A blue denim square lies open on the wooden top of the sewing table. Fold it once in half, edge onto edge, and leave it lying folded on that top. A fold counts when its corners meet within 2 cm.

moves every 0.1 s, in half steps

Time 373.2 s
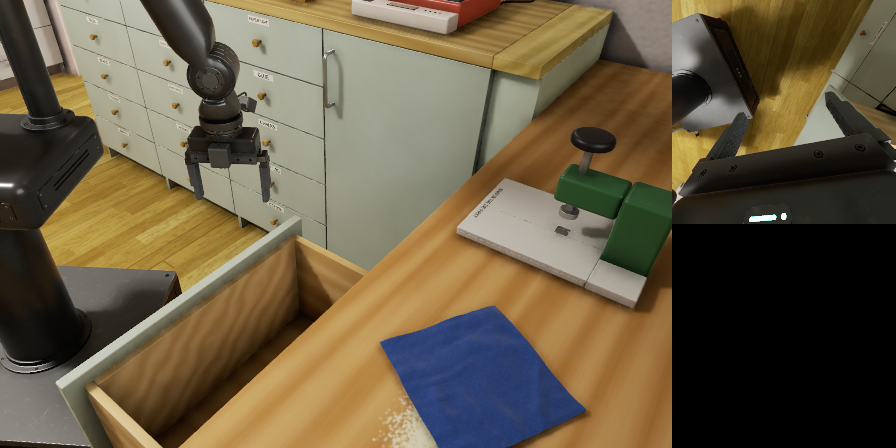C537 R450625442500600500600500493110e401479439

R500500500500500500460
R505486497500504498460
R514466488497510497460
R527440477497520495500
R543422465494528493460
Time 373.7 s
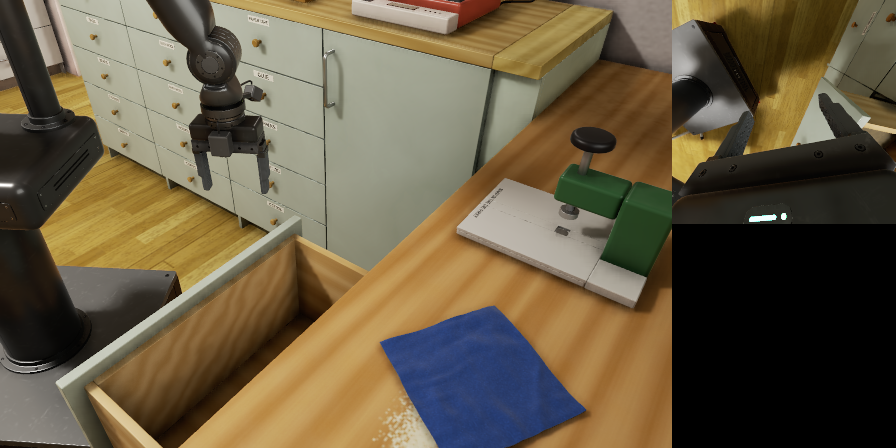C537 R454617438503600498599497484089e397476440

R558416450494532491460
R564420445491532490466
R571430437491532490500
R577438435492532492500
R579448429494532491500
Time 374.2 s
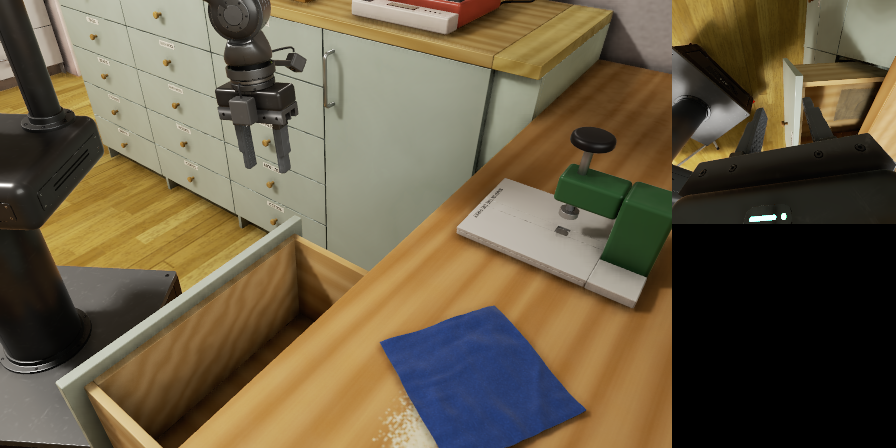C537 R470600425509599491590488459052e393472441

R583454428493530489500
R584462425493530489500
R585468427492530492500
R586472423492532492500
R586476425491532490500
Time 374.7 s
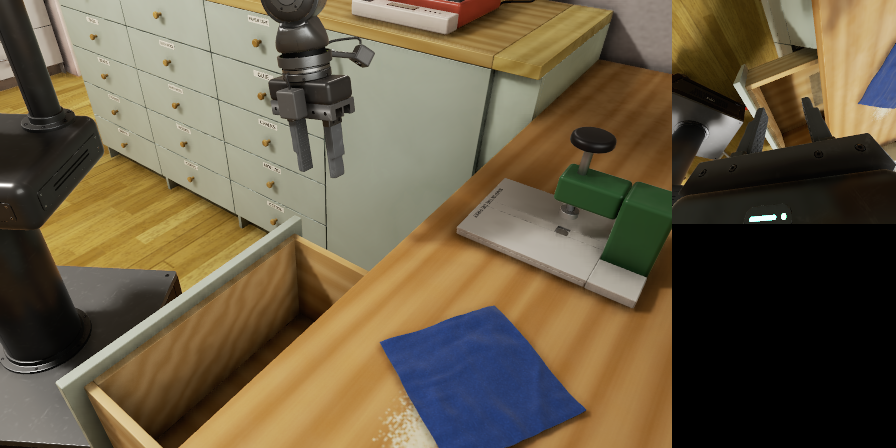C537 R494589404513597481572478435050e402480439

R586482423493532489500
R588484424493532489500
R587490420491534490500
R584494423491536488500
R574498432491534488500
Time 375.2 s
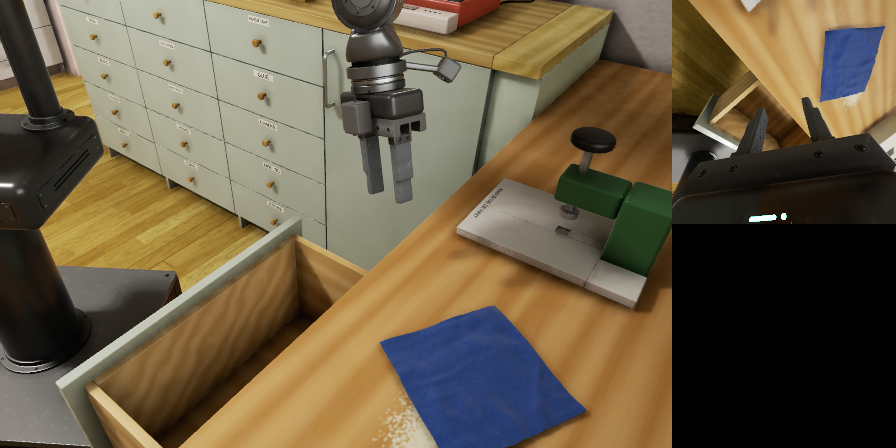C537 R516586384514594470547467418050e416499434

R562498445493530489500
R549502457494522493500
R539504465497514495500
R527504475497506497500
R519502485
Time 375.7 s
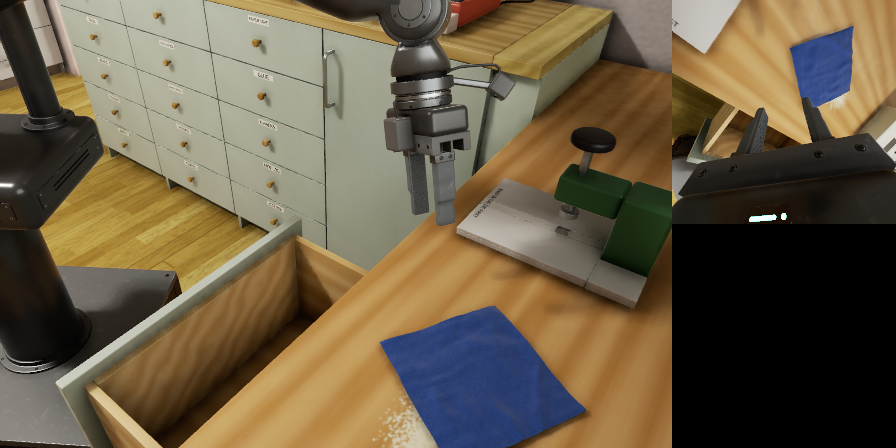C537 R526587375513593465533462413050e424516427

R510500491
R505500497500500500500
hold
hold
hold
R502506485498498499500
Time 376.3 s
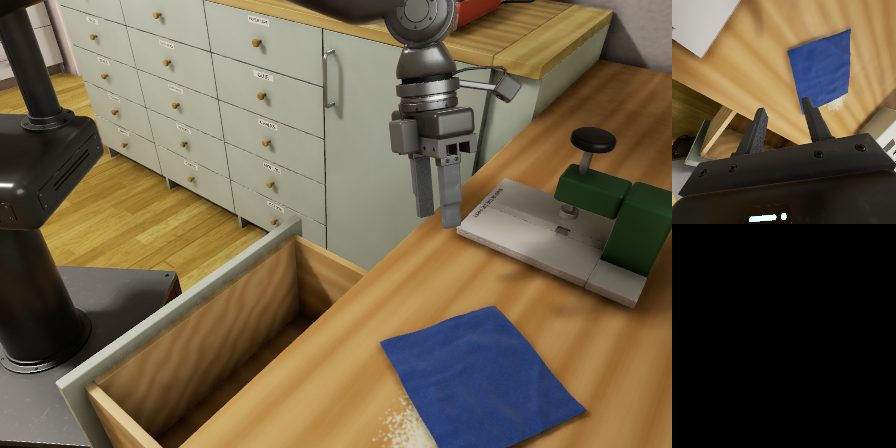C537 R527587374513593465533462413050e425519426

R508516459495494497500
R515530428493490496500
R522536406490484494500
R526544397485480491500
R525550395483476490500
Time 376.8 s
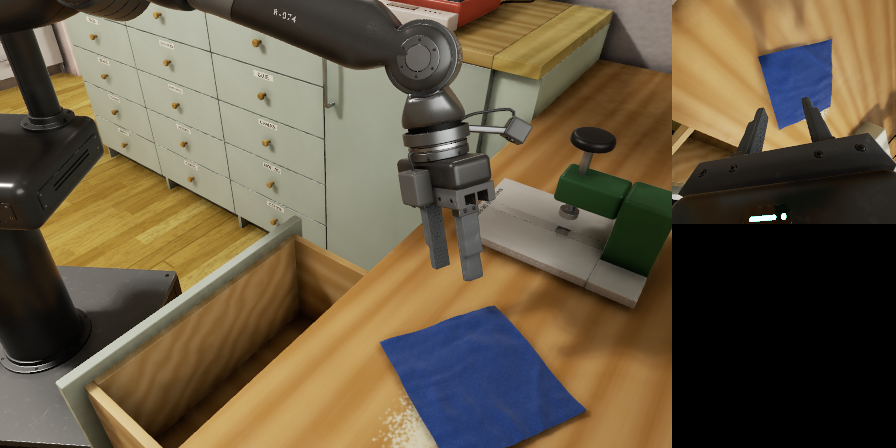C537 R531593358520590461539456419050e426528415

R522552414483478490500
R517550436485480491500
R512542464490486494500
R505538480
R504526491
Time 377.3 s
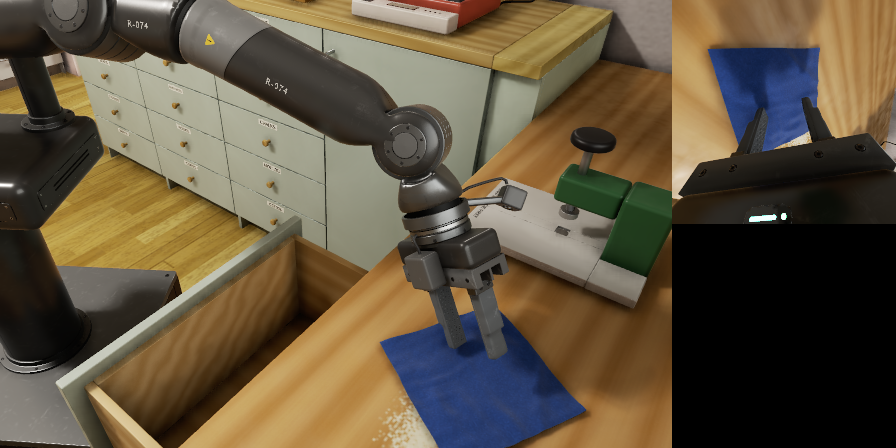C537 R535606341532583455548444432050e427538408

R501516496
R500508500
hold
hold
R491508506
R481508515
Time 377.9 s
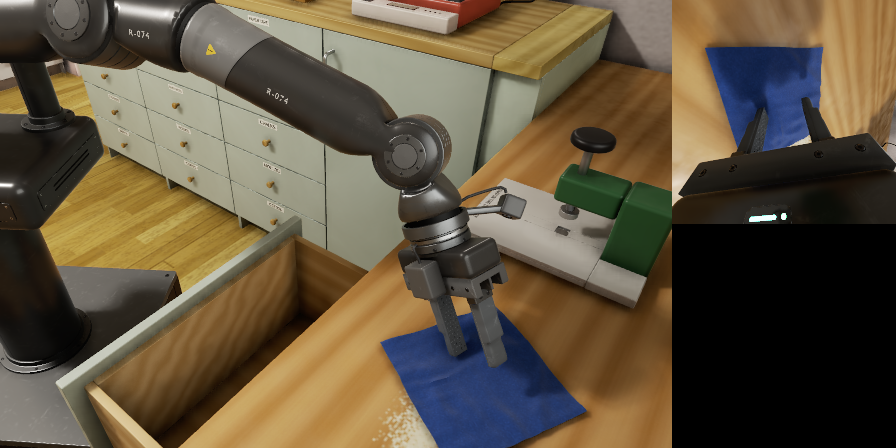C537 R535608340532583454547444432050e427538408

R476508520500496502500
R475508523501490504500
R471510526503482505500
R469510531505478505500
R465510534505476505500
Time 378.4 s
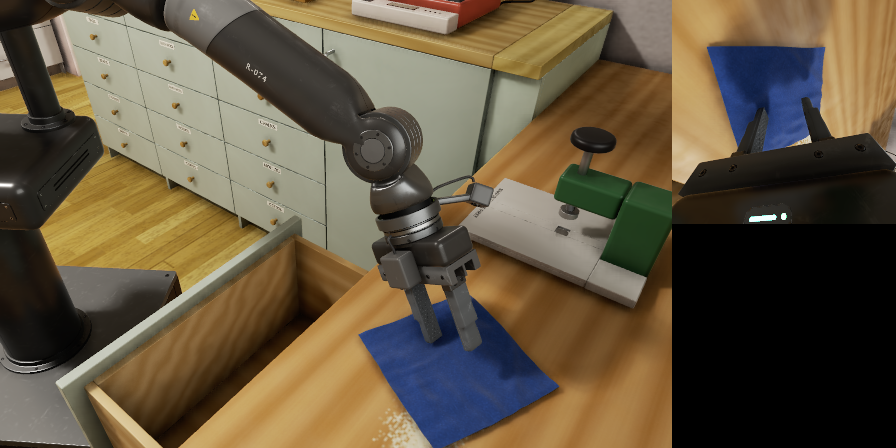C537 R529608346536584459556446437050e425523413

R466510535506476507500
R465510534506474507500
R466510535506474507500
R466510535506476507500
R466510537506476507500
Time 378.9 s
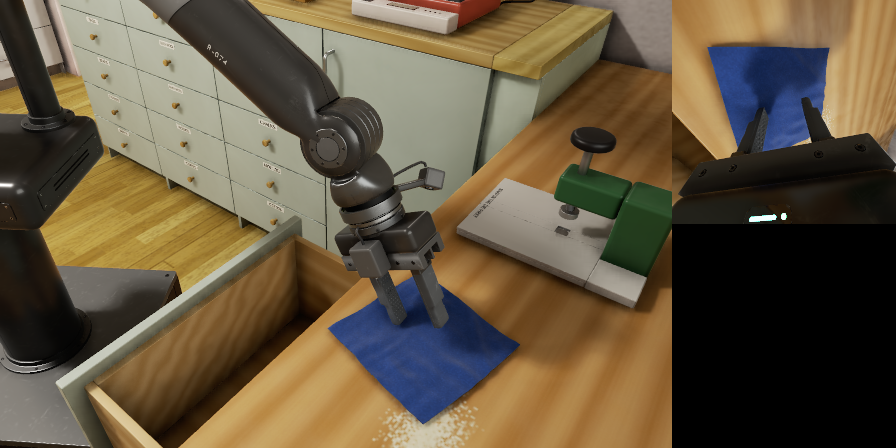C537 R521609354540587471571451449050e418509410

R466510535504474507500
R466510535504476507500
R467510533504480507500
R469510531503484505500
R473510525
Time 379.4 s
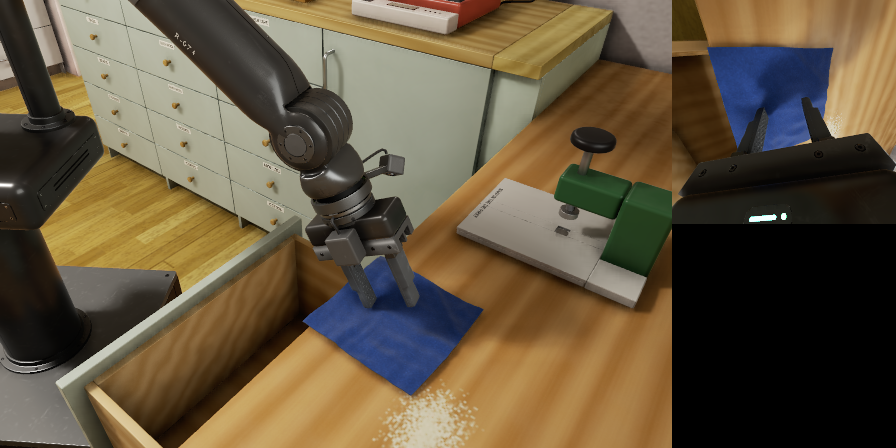C537 R514609362540589480581455461050e413501406

R478508518
R484508512
hold
hold
R499508502
R497506503500500500500
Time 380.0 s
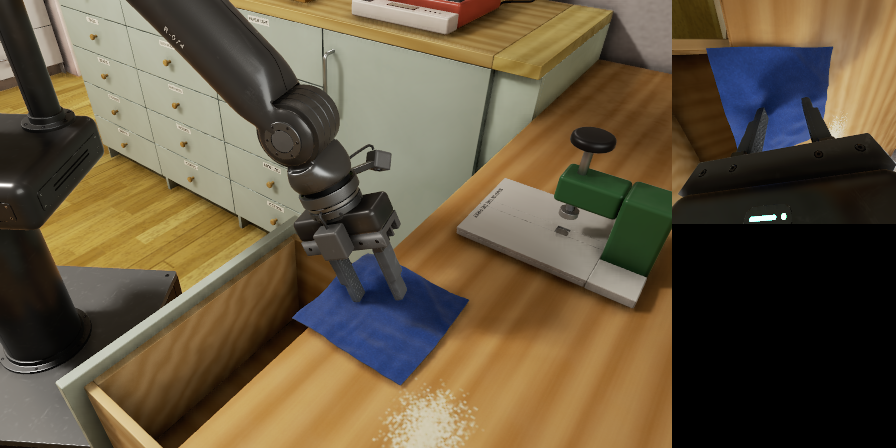C537 R510609364540590482582456463050e411498406

R493496506499502496500
R487486507495504489500
R477480514491510482500
R466480521488514476500
R457486527485518475500
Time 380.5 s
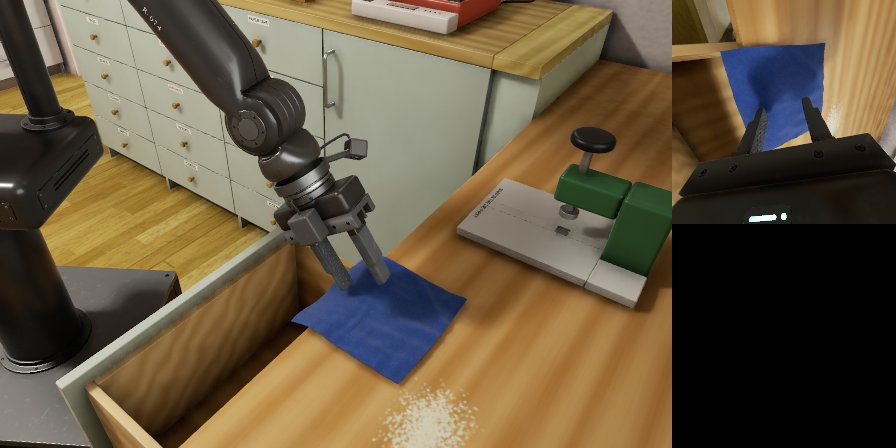C537 R505606368550582472572442461050e408491414

R453494524483518475500
R455500526483518475500
R458504523483516473500
R466518521481510474500
R475528515481504474500
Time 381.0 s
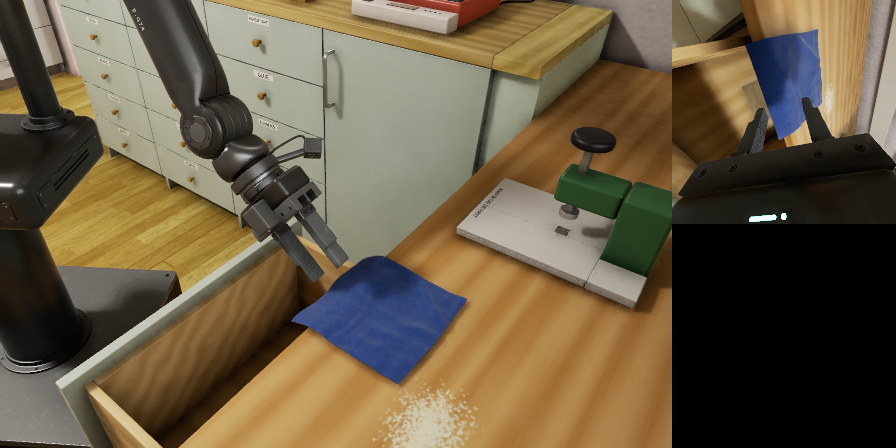C537 R494608374563563455551422463050e410490438

R491536504485502483500e531548542
R506534492492500492500e529544517
R519524487497500497500
R524512482
R525502483
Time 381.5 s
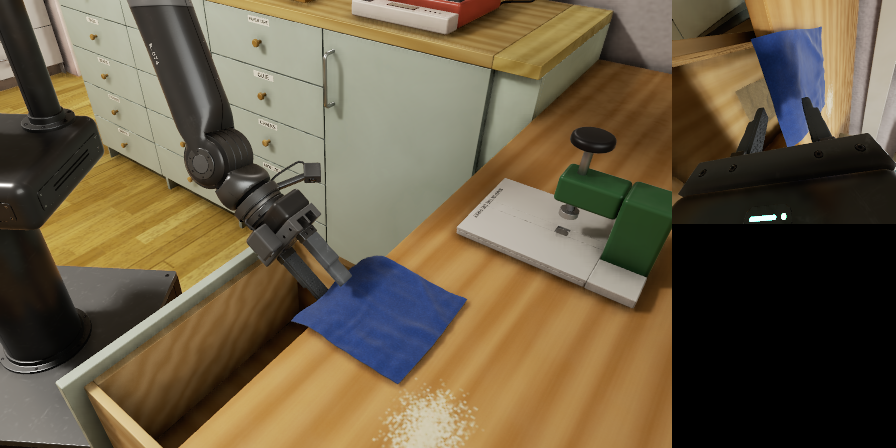C537 R497614371567556451546417467050e416499442

R521494484500500500486
R513490493
R502488500500500500472
R500488500
R500492500
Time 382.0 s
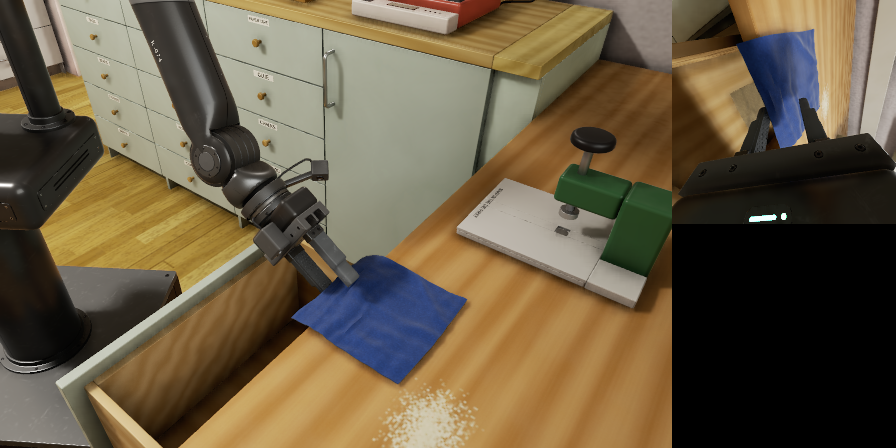C537 R499612370567556451545417467039e416499441

hold
R500498500
R500498500500500500475
hold
hold
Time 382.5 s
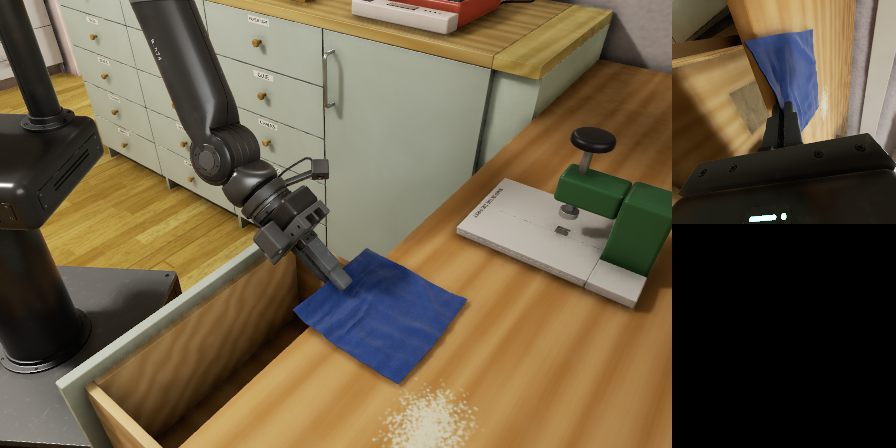C537 R500611370567556451545417467002e416499440

R500500500
hold
hold
R501490498504500507500
R503480497510500516500
R507470494518500522500
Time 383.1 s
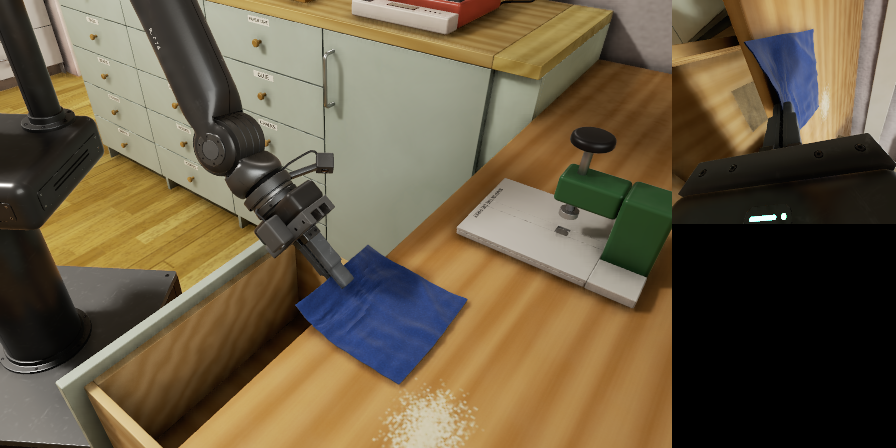C537 R500609370562563454551422463002e414496439

R510468491521500528500
R514466488522500531500
R516468490525500533500
R517470487524500531500
R519474485524500531500
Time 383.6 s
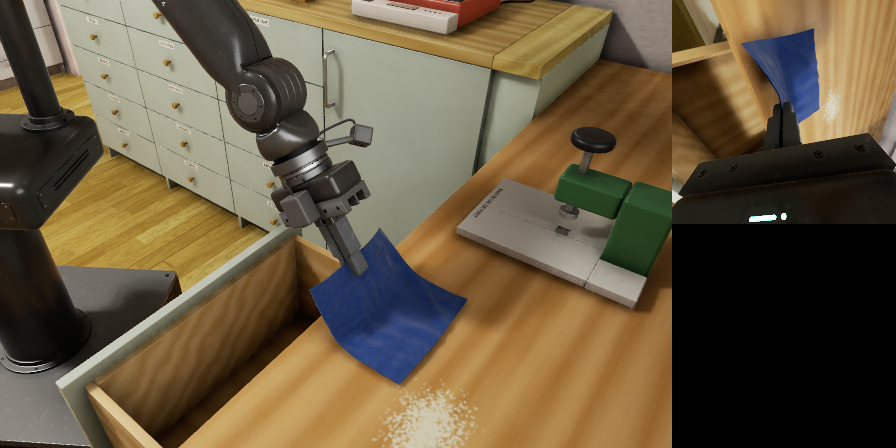C537 R504601367542585469569447450002e409490425

R521482484522500531500
R524488482523500533500e519546437
R530494480524500531500e531568434
R534502473524500531500
R542516471521500526500
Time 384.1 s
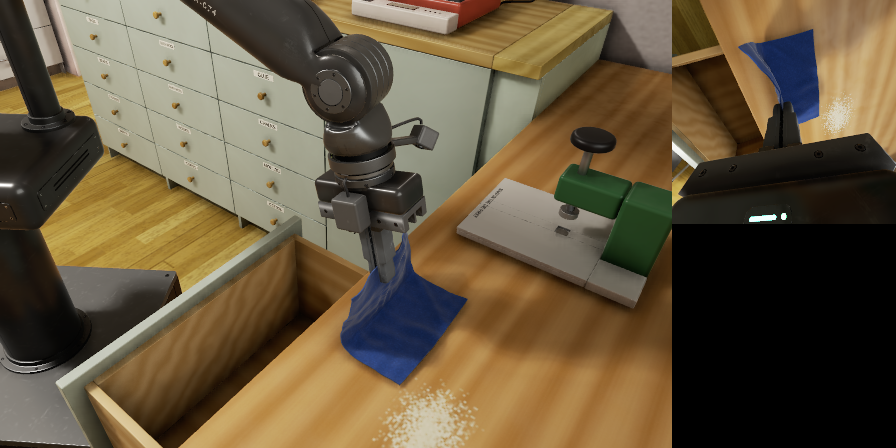C537 R512599361516598488579480442002e416504409

R545530466515500519500
R539536474509500510500
R528536481
R520526489
R511520493
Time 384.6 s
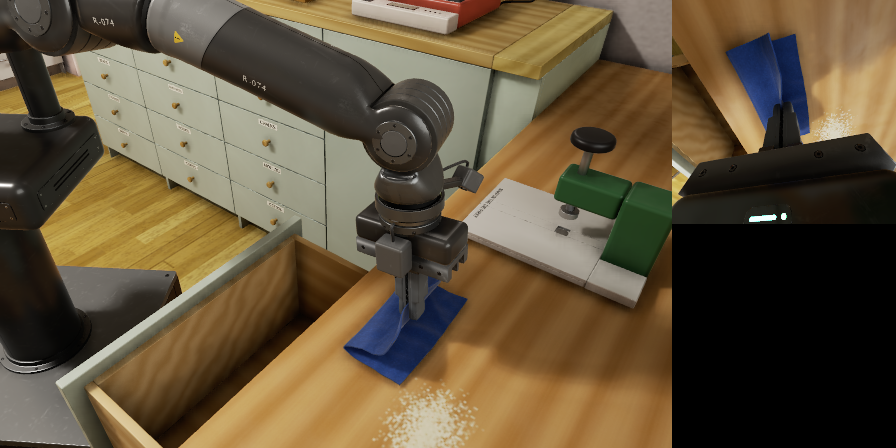C537 R519607355510599493580488441002e423532399

R505510497
hold
hold
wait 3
R500498500500498500538
R502498500
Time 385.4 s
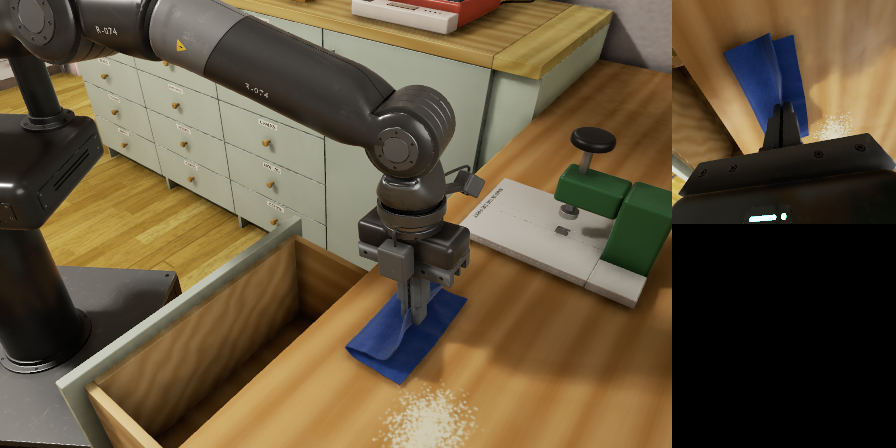C537 R520608355510599493580488441002e423534399

R505496497498500499500
R509496494495500495500
R510494491494500493500
R512490491494500491500
R509484494494500491500
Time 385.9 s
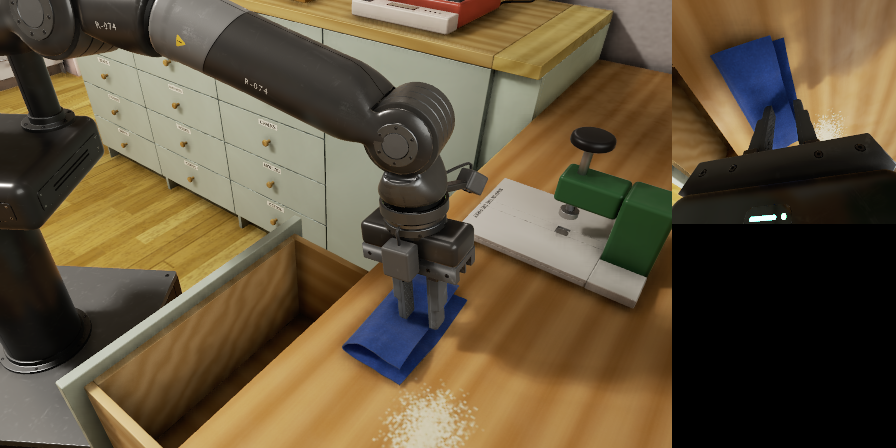C537 R522607353514598489580482442033e423532400

R506474499494500491540
R502456508493500489540
R500440523490500486500
R496428540488500484500
R494430551488500484500
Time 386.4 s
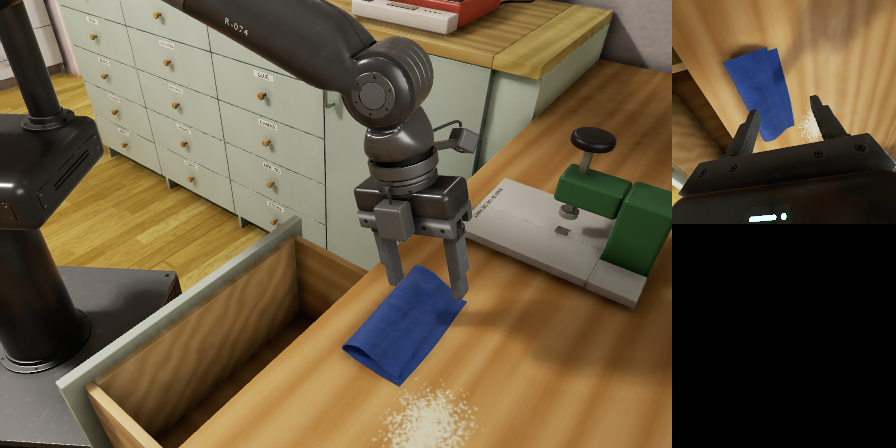C537 R523597356524596483577471444072e419513407

R497444552491500488500
R497462546494500491500
R500480533
R501488518
R501498506
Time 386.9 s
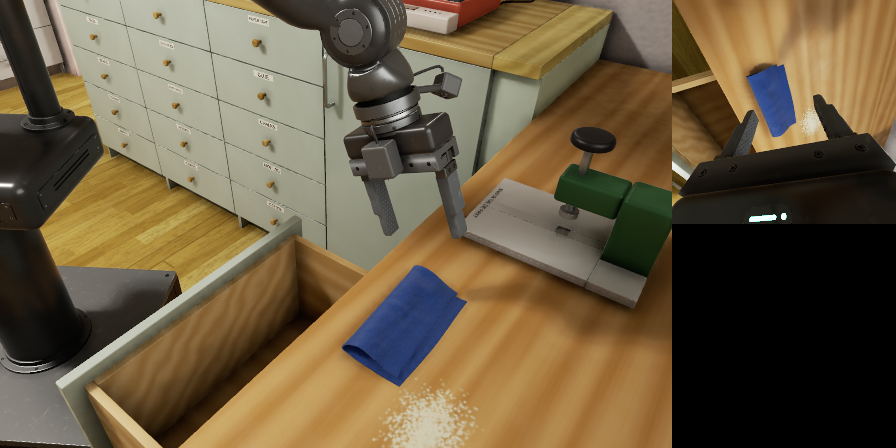C537 R522586367531592477575461446080e415501417

hold
hold
hold
hold
hold
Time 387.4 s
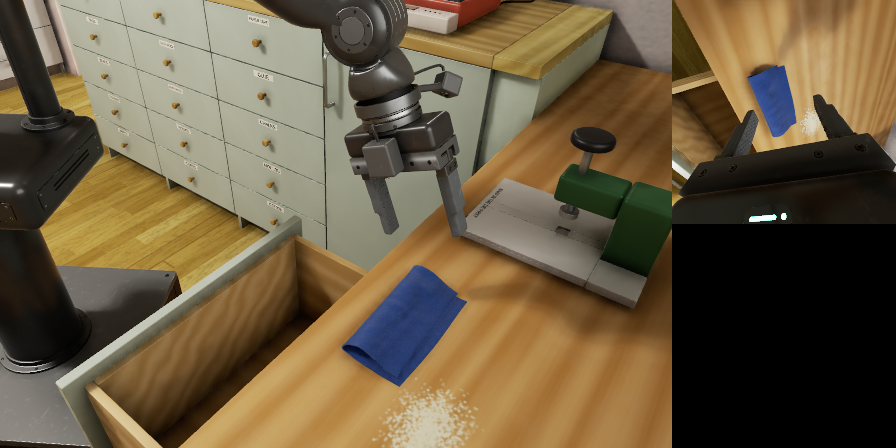C537 R522586367531592477575461446080e415501417

hold
hold
hold
hold
hold
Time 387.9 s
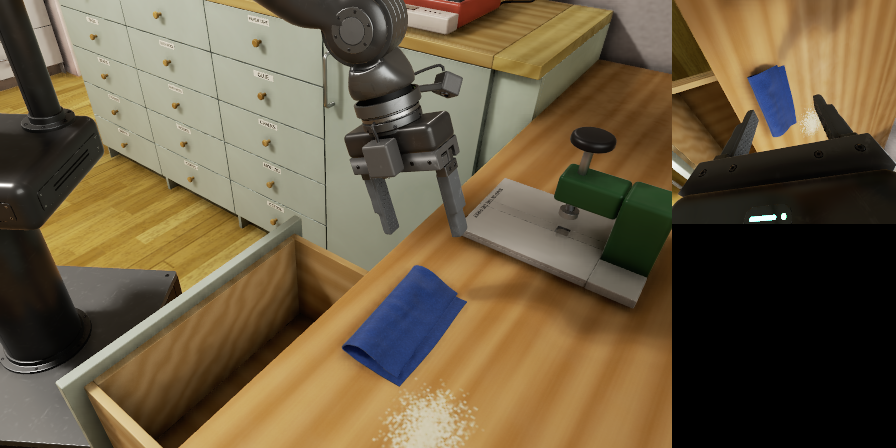C537 R522586367531592477575461446080e416501417

done
